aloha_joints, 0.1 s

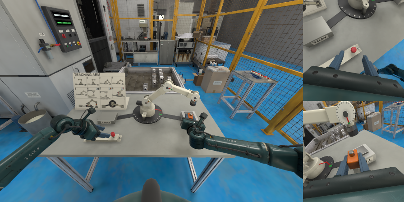R joints 54 47 -88 107 -17 -72 -71, 570 -233 121, 94 -19 -30, -24 -96 -13, 28. L joints 16 52 -20 109 -115 66 -18, 478 256 97, 42 -41 -81, -71 -71 -1, 56. Torso joints 478. Base. Head 0 36. Camera 117 0 571, 81 0 -59, 0 -100 0
[0.275, 0.902, -0.353, 1.911, -2.002, 1.158, -0.314, 0.51, 0.950, 0.823, -1.538, 1.870, -0.303, -1.254, -1.244, 0.25, 0.478, 0.000, 0.000, 0.000, -0.002, 0.628]

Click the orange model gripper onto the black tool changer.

[0.274, 0.903, -0.352, 1.912, -2.002, 1.157, -0.314, 0.51, 0.976, 0.783, -1.552, 1.718, -0.321, -1.212, -1.305, 0.00, 0.478, 0.000, 0.000, 0.000, -0.001, 0.628]
